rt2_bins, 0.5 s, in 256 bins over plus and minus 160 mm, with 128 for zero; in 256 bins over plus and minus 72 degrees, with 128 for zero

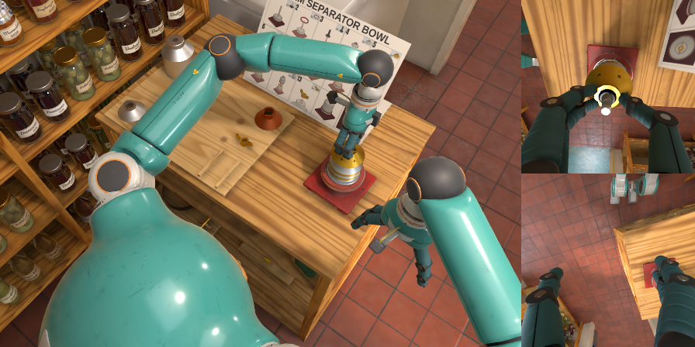R 386 -195 1075, 0 0 -100, 0 100 0, 126, tips 0 -75 146, 12 74 147, -12 74 147. L 562 47 973, -5 -4 -100, 98 20 -6, 27, tips 0 23 145, 12 -22 147, -12 -21 146. Base. Camera 16 -271 1814, 34 40 -85, 77 -64 0

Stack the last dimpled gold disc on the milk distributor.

0 128 128 128 128 128 128 0 128 128 128 128 128 128 128 128 128 128 128 117 128 128 128 230 128 131 130 128 125 129 128 126 129 128 128 128
